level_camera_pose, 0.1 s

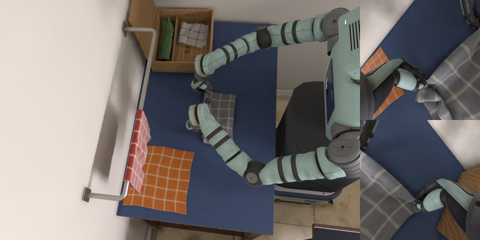R -9 1323 677, 46 88 -9, -88 47 10, 0, tips 13 37 102, 18 47 104, 3 45 104. L -32 1321 503, 46 89 -2, 88 -46 -11, 0, tips 13 -33 105, 21 -41 105, 4 -41 105. Base. Camera 1364, -8 92 38, 100 9 0
R498831419546588491412547510000t500500500i500500500m500500500 L492830376546589498588454489000t500500500i500500500m500500500 B500500500

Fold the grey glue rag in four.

R495833419547588491413547510000t501506498i499494498m500498499 L489833376548588497587452489000t501483494i496510495m500505498
